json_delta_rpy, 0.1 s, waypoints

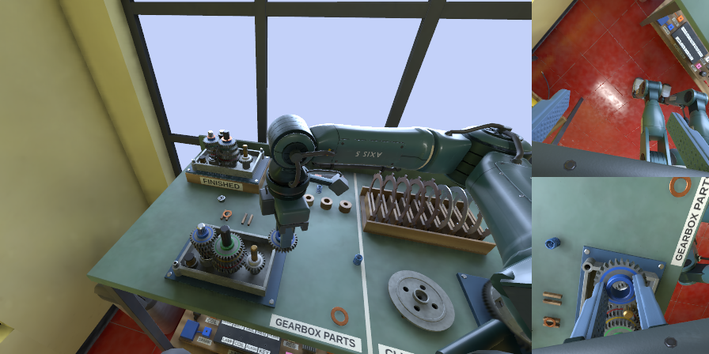R 368 -161 131, 1 0 -100, -99 17 -1, 29. L 320 368 270, -1 0 -100, 0 -100 0, 110. Base. Head -20 38. Camera 111 -30 496, 74 -27 -61, -34 -94 0

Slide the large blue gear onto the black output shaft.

{"right": {"position": {"x": 30.3, "y": 64.6, "z": 46.6}, "rotation": {"roll": -0.2, "pitch": 0.1, "yaw": -4.5}, "grip": 0.00}, "left": {"position": {"x": 0.1, "y": -0.8, "z": 0.5}, "rotation": {"roll": 0.0, "pitch": -0.4, "yaw": 0.0}}, "base": {"forward": -0.1, "left": 0.1, "turn_left": 0.0}, "head": {"pan": 0.5, "tilt": -0.1}}
